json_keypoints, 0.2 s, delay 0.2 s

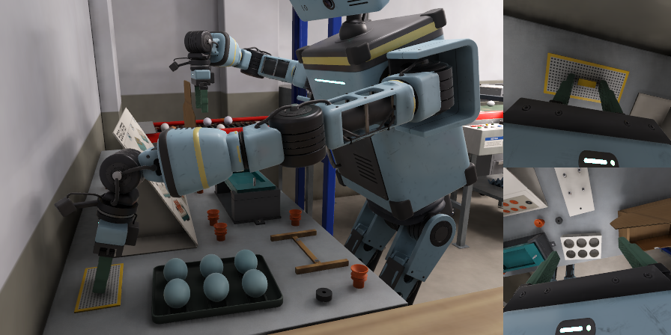R 428 -375 242, 0 0 -100, 0 -100 0, 110. L 730 275 17, 29 -1 -96, -2 -100 0, 46. Base. Camera 643 988 404, -26 -93 -27, -96 28 -2
{"right": {"points": [427.9, -375.0, 361.7, 428.5, -310.4, 241.5, 428.4, -440.4, 241.9]}, "left": {"points": [695.0, 275.4, 132.1, 729.4, 241.7, 17.4, 730.6, 307.6, 17.2]}, "base": [0.0, 0.0, 0.000]}

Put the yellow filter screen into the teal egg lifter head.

{"right": {"points": [428.3, -375.0, 361.6, 428.8, -310.3, 241.4, 428.7, -440.3, 241.8]}, "left": {"points": [695.1, 275.7, 130.9, 729.6, 246.8, 16.2, 730.6, 302.7, 16.1]}, "base": [-0.1, -0.1, 0.000]}
